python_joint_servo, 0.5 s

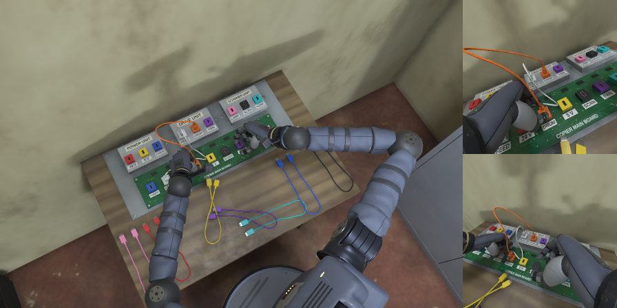R joints 10 84 -14 126 58 -47 83, 501 -315 157, 24 51 -83, 91 -41 1, 14, tips 15 26 125, 15 67 125, 6 43 74, -10 40 66, -21 39 60. L joints 73 -4 -87 57 65 -40 45, 606 -209 47, -14 -36 -92, -88 46 -5, 3, tips 18 -34 123, 16 -59 125, 6 -45 62, -10 -43 56, -22 -42 51. Torso joints 664. Base. Camera 230 141 1489, 19 -29 -94, -79 -61 3
right.servo_j([0.183, 1.473, -0.252, 2.191, 1.011, -0.815, 1.447])
right.gripper.move(0.014)
right.move_thumb(0.015, 0.026, 0.125)
right.move_index(0.015, 0.067, 0.125)
right.move_middle(0.006, 0.043, 0.074)
right.move_ring(-0.010, 0.040, 0.066)
right.move_little(-0.021, 0.039, 0.060)
left.servo_j([1.279, -0.066, -1.515, 1.000, 1.137, -0.705, 0.788])
left.gripper.move(0.003)
left.move_thumb(0.018, -0.034, 0.123)
left.move_index(0.016, -0.059, 0.125)
left.move_middle(0.006, -0.045, 0.062)
left.move_ring(-0.010, -0.043, 0.056)
left.move_little(-0.022, -0.042, 0.051)
torso.move(0.664)
base.move(0.000, 0.000, 0.000)

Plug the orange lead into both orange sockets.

right.servo_j([0.172, 1.495, -0.251, 2.215, 1.019, -0.807, 1.443])
right.gripper.move(0.013)
right.move_ring(-0.010, 0.040, 0.065)
left.servo_j([1.276, -0.074, -1.516, 0.988, 1.142, -0.716, 0.780])
left.gripper.move(0.000)
left.move_thumb(0.018, -0.057, 0.114)
left.move_index(0.020, -0.036, 0.114)
left.move_middle(0.006, -0.044, 0.065)
left.move_ring(-0.010, -0.041, 0.058)
left.move_little(-0.022, -0.041, 0.053)
